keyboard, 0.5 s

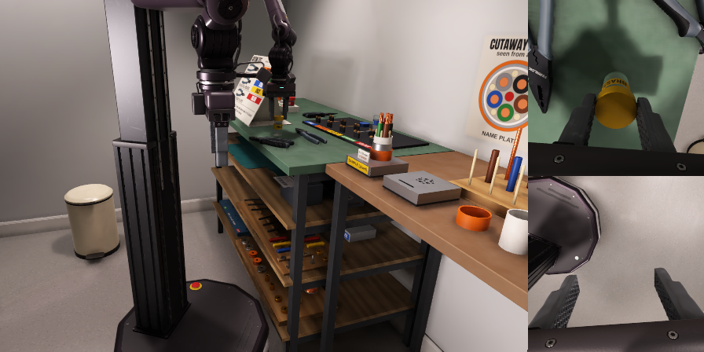R -83 205 671, 0 100 0, 25 0 -97, 75. L 57 264 1337, 0 100 0, -95 0 -33, 40. Base. Camera 1187, 1 35 94, 100 -2 0

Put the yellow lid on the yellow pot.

L> a1 f8 x10
